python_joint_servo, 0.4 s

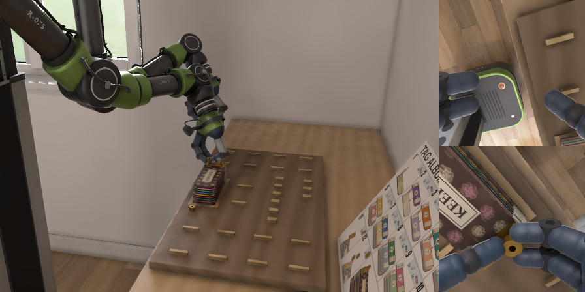R joints -65 34 52 -38 -93 -80, 380 269 79, -1 1 -100, -82 57 2, 4, tips 0 -13 128, 12 7 129, -12 7 129. L joints 59 -6 116 40 -99 110, 319 483 131, 0 0 -100, 93 -36 0, 53, tips 0 36 133, 12 -35 134, -12 -35 134. Torso joints 732. Base. Camera 638 -836 583, -19 91 -37, 98 21 1
right.servo_j([-1.136, 0.591, 0.915, -0.669, -1.627, -1.388])
right.gripper.move(0.004)
right.move_thumb(0.000, -0.013, 0.128)
right.move_index(0.012, 0.007, 0.129)
right.move_middle(-0.012, 0.007, 0.129)
left.servo_j([1.031, -0.106, 2.017, 0.697, -1.723, 1.918])
left.gripper.move(0.053)
left.move_thumb(0.000, 0.036, 0.133)
left.move_index(0.012, -0.035, 0.134)
left.move_middle(-0.012, -0.035, 0.134)
torso.move(0.732)
base.move(0.000, 0.000, 0.000)

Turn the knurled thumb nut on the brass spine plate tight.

right.servo_j([-1.130, 0.652, 0.815, -0.640, -1.731, -1.206])
right.gripper.move(0.010)
right.move_thumb(0.000, -0.017, 0.128)
right.move_index(0.012, 0.010, 0.129)
right.move_middle(-0.012, 0.011, 0.130)
left.servo_j([1.031, -0.108, 2.021, 0.697, -1.724, 1.919])
